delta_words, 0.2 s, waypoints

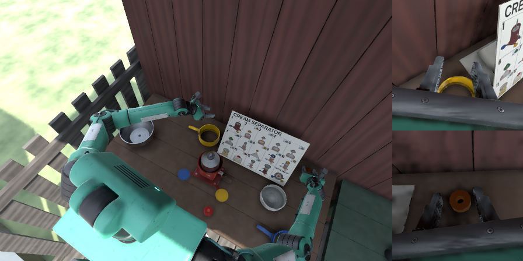R 623 1199 473, 27 57 77, 94 1 -34, 48. L 63 997 742, 78 57 26, 32 0 -95, 43. Base. Camera 1227, -2 85 53, 100 2 0

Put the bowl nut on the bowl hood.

R right 2 down 10 away 4 L right 0 B500500500
